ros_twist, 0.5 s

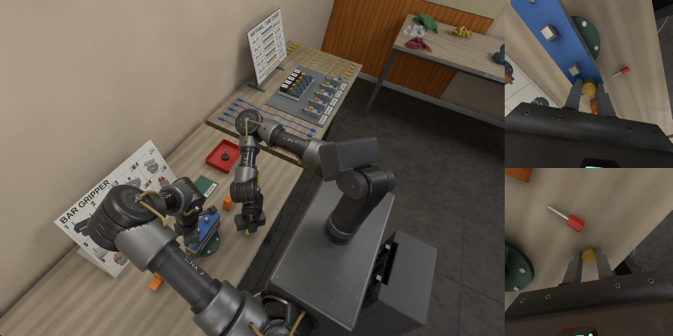R 318 -137 816, 0 0 -100, -68 -73 0, 25. L 445 54 933, 0 0 -100, -75 66 0, 25. Base. Camera 103 384 1886, 27 -59 -76, -86 -50 9

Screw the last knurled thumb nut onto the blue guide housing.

right_twist: {linear: {x: 0.000, y: 0.000, z: 0.000}, angular: {x: 0.00, y: 0.00, z: 0.00}}
right_gripper: {position: 0.019}
left_twist: {linear: {x: 0.001, y: -0.001, z: 0.000}, angular: {x: -0.01, y: -0.01, z: -1.16}}
left_gripper: {position: 0.040}
cmd_vel: {linear: {x: 0.000, y: 0.000}, angular: {z: 0.000}}
